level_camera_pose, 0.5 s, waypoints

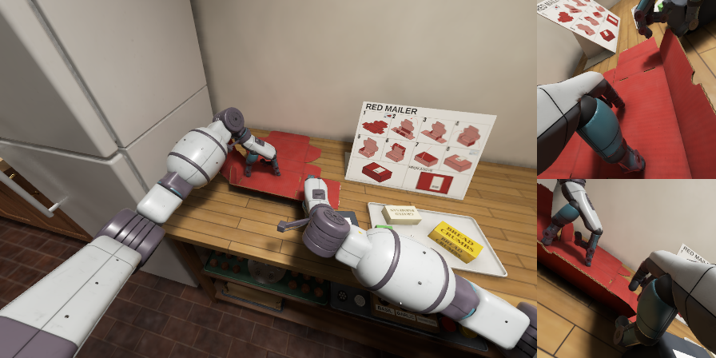R 139 545 453, 8 88 47, 14 -47 87, 35, tips 24 20 140, 23 96 141, 9 54 93. L -18 573 620, 1 100 0, -100 1 -5, 70, tips 22 5 153, 21 -117 156, 9 -54 93. Base. Head -2 44. Camera 594, 0 70 71, 100 0 0
R535636363508588547514453587035t500500500i500500500m500500500 L496643405501600500400501495070t500500500i500500500m500500500 B500500500 E500500

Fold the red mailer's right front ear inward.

R535636363508588547514452587035t499500500 L496646405500600500400500495074t500500501i500487495
